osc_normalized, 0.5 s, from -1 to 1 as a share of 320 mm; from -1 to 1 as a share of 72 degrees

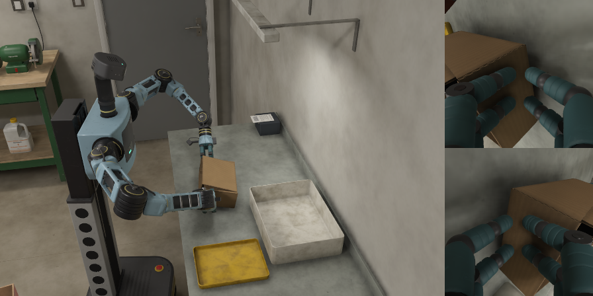R 441 -144 63, 2 77 -64, -8 64 76, 9, tips 19 -14 131, 19 11 130, -19 11 130, -19 -14 131. L 430 132 60, 7 -75 -65, 4 66 -75, 8, tips 19 14 131, 19 -11 130, -19 -11 130, -19 14 131. Base. Camera 522 -1576 1222, -1 85 -53, 100 0 -2

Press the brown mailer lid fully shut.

[0.088, 0.004, 0.098, -0.012, 0.301, -0.002, 0.57, 0.000, 0.000, 0.000, 0.000, 0.004, 0.000, 0.000, 0.007, 0.001, 0.000, 0.000, 0.000, 0.087, 0.004, 0.099, -0.011, 0.297, 0.001, 0.54, 0.000, 0.000, 0.000, 0.000, -0.012, 0.002, 0.000, -0.009, 0.002, 0.000, 0.000, 0.000, 0.000, 0.000, 0.000]
